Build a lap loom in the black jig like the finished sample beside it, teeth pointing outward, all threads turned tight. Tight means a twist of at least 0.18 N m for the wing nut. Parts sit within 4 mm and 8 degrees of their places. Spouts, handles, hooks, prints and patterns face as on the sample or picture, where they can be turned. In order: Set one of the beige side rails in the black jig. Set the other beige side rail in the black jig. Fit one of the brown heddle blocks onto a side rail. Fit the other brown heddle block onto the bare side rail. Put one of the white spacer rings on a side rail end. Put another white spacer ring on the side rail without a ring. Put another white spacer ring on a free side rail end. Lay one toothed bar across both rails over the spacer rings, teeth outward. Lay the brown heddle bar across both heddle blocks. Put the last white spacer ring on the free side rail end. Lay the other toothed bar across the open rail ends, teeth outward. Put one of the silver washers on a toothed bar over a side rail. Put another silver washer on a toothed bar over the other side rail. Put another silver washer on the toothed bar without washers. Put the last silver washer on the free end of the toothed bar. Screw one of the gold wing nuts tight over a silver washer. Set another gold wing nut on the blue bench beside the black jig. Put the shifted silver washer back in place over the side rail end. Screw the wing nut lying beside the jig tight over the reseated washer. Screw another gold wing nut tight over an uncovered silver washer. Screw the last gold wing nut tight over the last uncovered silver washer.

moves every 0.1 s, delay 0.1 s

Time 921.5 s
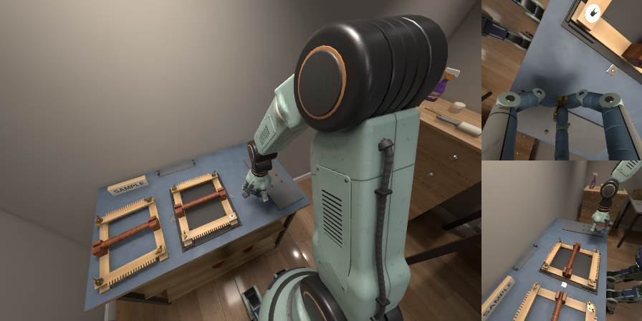C548 R515655343500600500448500585009t500486632i509506632m490506632e530521297

R487499491500454501500
R487499491500453501500
R488500491500454500500
R488501491500454500500i495494496m505494496
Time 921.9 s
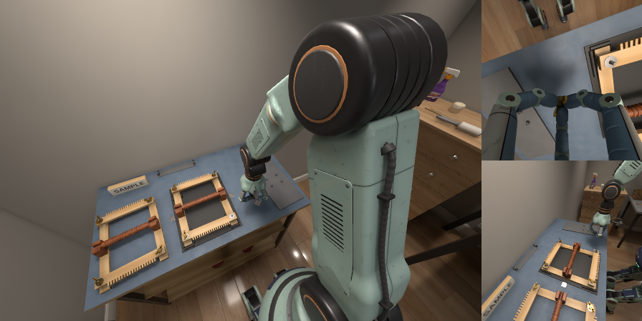C548 R510655339501600500405501531009t500486632i509506632m490506632e528520295

R487500491500454501500
R487500491500454501500
R488500491500454500500
R488500491500453500500
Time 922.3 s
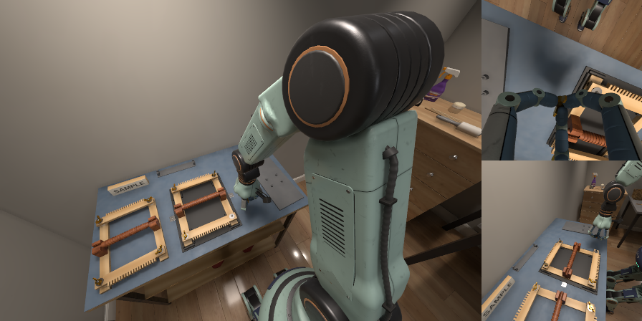C548 R504655335500600501407501464008t500485632i509506633m490506632e526519293

R487500491499454501500
R487500490499454501500
R488500491500454500500
R488500491500454500500
